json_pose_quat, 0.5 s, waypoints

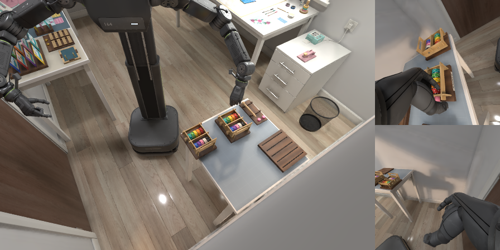R 425 -351 252, -35 53 -77, 92 35 -18, 39, tips 12 4 104, 12 74 105, 5 37 62, -8 34 56, -18 33 50. L 290 549 106, -11 16 -98, -84 51 18, 18, tips 13 -18 105, 13 -61 105, 6 -36 62, -9 -33 55, -18 -33 50. Base. Camera 997 252 986, -54 3 -84, 4 100 1
{"right": {"position": [0.425, -0.351, 0.252], "rotation": [0.318, -0.559, -0.757, -0.116], "gripper": 0.039, "thumb": [0.012, 0.004, 0.104], "index": [0.012, 0.074, 0.105], "middle": [0.005, 0.037, 0.062], "ring": [-0.008, 0.034, 0.056], "little": [-0.018, 0.033, 0.050]}, "left": {"position": [0.290, 0.549, 0.106], "rotation": [0.009, 0.486, -0.868, -0.099], "gripper": 0.018, "thumb": [0.013, -0.018, 0.105], "index": [0.013, -0.061, 0.105], "middle": [0.006, -0.036, 0.062], "ring": [-0.009, -0.033, 0.055], "little": [-0.018, -0.033, 0.050]}, "base": [0.000, 0.000, 0.000]}

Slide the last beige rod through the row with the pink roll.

{"right": {"rotation": [0.317, -0.559, -0.757, -0.116], "index": [0.012, 0.075, 0.105], "middle": [0.005, 0.037, 0.063], "ring": [-0.008, 0.034, 0.055], "little": [-0.017, 0.033, 0.050]}, "left": {"position": [0.235, 0.629, 0.059], "rotation": [-0.135, 0.232, -0.953, -0.140], "little": [-0.017, -0.033, 0.049]}}
